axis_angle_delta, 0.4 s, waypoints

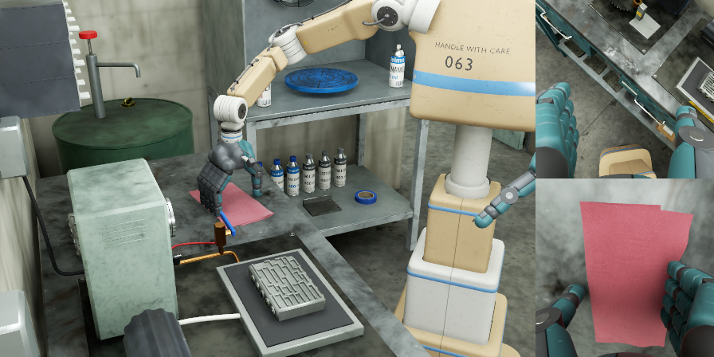R 280 -617 25, 1 -1 -100, 83 -56 1, 127, tips 0 -78 180, 43 75 183, 14 75 183, -14 75 183, -43 75 183. L 594 176 248, 53 -21 -82, -6 -98 21, 156, tips 0 97 180, 43 -93 183, 14 -93 183, -14 -93 183, -43 -93 183. Camera 1656 127 837, -82 -38 -44, -41 91 -2

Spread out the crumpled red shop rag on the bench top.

right position: -0.1 0.0 -0.2; rotation: 0.19 -0.93 -0.31 0.2; gripper: 9.0; thumb: 0.0 2.7 0.2; index: 0.0 -1.3 0.1; middle: 0.0 -1.3 0.1; ring: 0.0 -1.3 0.1; little: 0.0 -1.3 0.1
left position: 0.0 0.0 0.0
